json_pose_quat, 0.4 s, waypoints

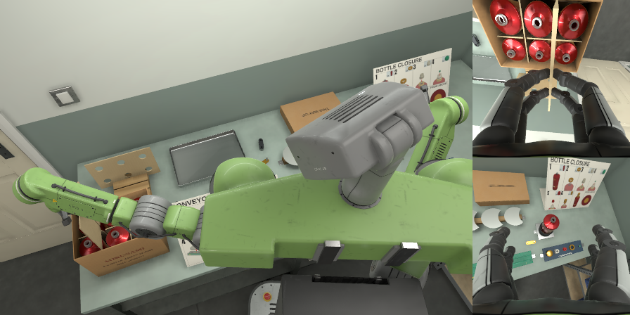R 553 -375 427, 64 -14 -75, 13 -95 29, 126, tips 18 -74 147, 18 74 147, -18 74 147, -18 -74 147. L 219 761 366, 27 7 -96, -40 91 -5, 0, tips 19 7 146, 18 -7 146, -18 -9 146, -18 6 146. Base. Camera -240 165 1297, 57 8 -82, 5 -100 -6
{"right": {"position": [0.553, -0.375, 0.427], "rotation": [0.115, 0.929, 0.111, 0.333], "gripper": 0.126, "thumb": [0.018, -0.074, 0.147], "index": [0.018, 0.074, 0.147], "middle": [-0.018, 0.074, 0.147], "ring": [-0.018, -0.074, 0.147]}, "left": {"position": [0.219, 0.761, 0.366], "rotation": [0.139, -0.208, 0.968, 0.005], "gripper": 0.000, "thumb": [0.019, 0.007, 0.146], "index": [0.018, -0.007, 0.146], "middle": [-0.018, -0.009, 0.146], "ring": [-0.018, 0.006, 0.146]}, "base": [0.000, 0.000, 0.000]}

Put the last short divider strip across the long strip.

{"right": {"position": [0.553, -0.374, 0.428]}, "left": {"position": [0.210, 0.758, 0.248], "rotation": [0.167, -0.206, 0.964, 0.011], "thumb": [0.019, -0.006, 0.139], "index": [0.018, 0.011, 0.136], "middle": [-0.018, 0.008, 0.138], "ring": [-0.018, -0.012, 0.136]}}
